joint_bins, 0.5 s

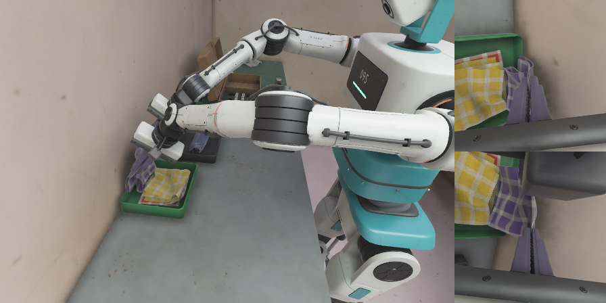R joints 99 3 -124 58 75 -41 -26, 735 -32 154, 67 7 -74, 73 14 67, 2. L joints 97 10 -123 61 -100 38 162, 725 61 123, 60 -13 -79, 80 15 59, 4. Torso joints 390. Base. Camera 408 623 624, 7 -81 -58, -99 -12 4

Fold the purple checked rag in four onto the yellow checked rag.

129 130 128 134 127 126 133 9 128 128 127 130 126 128 131 0 128 128 128 128
